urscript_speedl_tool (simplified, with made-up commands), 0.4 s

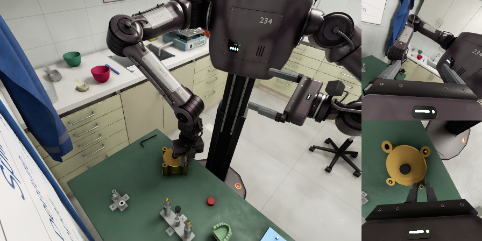R 51 671 500, 0 100 0, 97 0 26, 21. L 233 292 463, -78 7 62, 54 -44 72, 110. Camera 1631, 3 67 74, 100 -4 0

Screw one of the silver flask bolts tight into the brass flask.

right: speedl(in_tool([0.001, -0.001, 0.001, 0.01, 0.00, -2.10]), a=5)
right: rq_move(206)
left: speedl(in_tool([0.000, 0.000, 0.000, 0.00, 0.00, 0.00]), a=5)
left: rq_move(0)
